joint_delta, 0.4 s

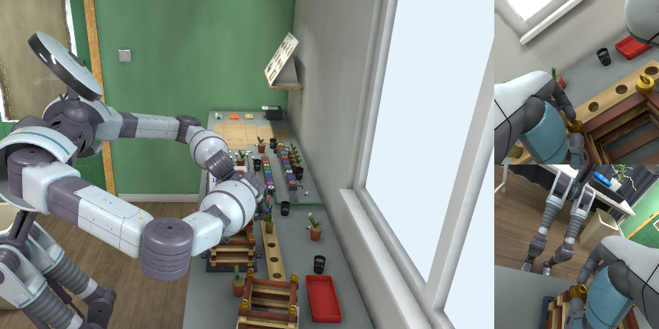R joints 108 37 -91 102 118 -89 -96, 567 -65 118, 0 0 -100, -94 34 0, 14, tips 24 34 133, 26 82 135, 9 55 92. L joints 96 42 -79 118 40 -84 75, 699 65 118, 0 0 -100, -100 1 0, 14, tips 24 -34 133, 26 -82 135, 9 -55 92. Torso joints 443. Base. Camera 602 -1278 976, 5 91 -42, 100 -4 3

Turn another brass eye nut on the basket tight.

R492533508519499572607491t500506499i501493499m500500499 L507524496494544596366497t500497500i500503500m500500499 B500500500
